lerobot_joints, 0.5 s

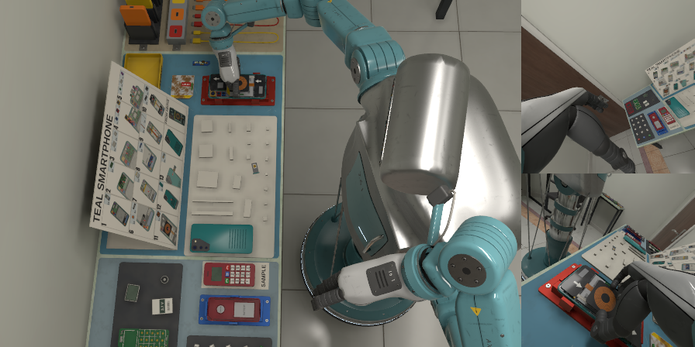R joints 9 65 -13 69 105 -85 -95, 319 -491 855, -15 3 -99, 23 97 0, 29, tips 16 17 107, 16 78 108, 6 44 65. L joints 166 42 -82 97 121 -115 64, 256 198 1483, 0 0 -100, -100 0 0, 96, tips 15 12 123, 21 -106 124, 4 -106 125. Torso joints 364. Base. Camera 387 268 2296, -4 -32 -95, -97 24 -4
{"right_j1.pos": 9.4, "right_j2.pos": 64.5, "right_j3.pos": -12.7, "right_j4.pos": 68.5, "right_j5.pos": 105.2, "right_j6.pos": -85.4, "right_j7.pos": -94.9, "right_grip.pos": 30, "right_thumb_x.pos": 16.5, "right_thumb_y.pos": 16.6, "right_thumb_z.pos": 107.4, "right_index_x.pos": 16.2, "right_index_y.pos": 77.7, "right_index_z.pos": 107.8, "right_middle_x.pos": 6.3, "right_middle_y.pos": 44.0, "right_middle_z.pos": 65.2, "left_j1.pos": 165.7, "left_j2.pos": 42.3, "left_j3.pos": -82.4, "left_j4.pos": 96.9, "left_j5.pos": 121.2, "left_j6.pos": -115.3, "left_j7.pos": 63.7, "left_grip.pos": 100, "left_thumb_x.pos": 15.2, "left_thumb_y.pos": 12.0, "left_thumb_z.pos": 123.1, "left_index_x.pos": 21.2, "left_index_y.pos": -105.7, "left_index_z.pos": 124.2, "left_middle_x.pos": 4.1, "left_middle_y.pos": -106.2, "left_middle_z.pos": 125.3, "t1.pos": 364.0, "forward.pos": 0.0, "left.pos": 0.0, "turn_left.pos": 0.0}

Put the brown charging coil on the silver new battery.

{"right_j1.pos": 9.8, "right_j2.pos": 64.1, "right_j3.pos": -13.0, "right_j4.pos": 67.9, "right_j5.pos": 104.8, "right_j6.pos": -85.4, "right_j7.pos": -95.2, "right_grip.pos": 15, "right_thumb_x.pos": 16.5, "right_thumb_y.pos": 19.5, "right_thumb_z.pos": 106.4, "right_index_x.pos": 16.5, "right_index_y.pos": 74.8, "right_index_z.pos": 106.7, "right_middle_x.pos": 6.3, "right_middle_y.pos": 44.0, "right_middle_z.pos": 66.6, "left_j1.pos": 165.7, "left_j2.pos": 42.3, "left_j3.pos": -82.4, "left_j4.pos": 96.9, "left_j5.pos": 121.2, "left_j6.pos": -115.3, "left_j7.pos": 63.7, "left_grip.pos": 100, "left_thumb_x.pos": 15.2, "left_thumb_y.pos": 12.0, "left_thumb_z.pos": 123.1, "left_index_x.pos": 21.2, "left_index_y.pos": -105.7, "left_index_z.pos": 124.2, "left_middle_x.pos": 4.1, "left_middle_y.pos": -106.2, "left_middle_z.pos": 125.3, "t1.pos": 364.0, "forward.pos": 0.0, "left.pos": 0.0, "turn_left.pos": 0.0}
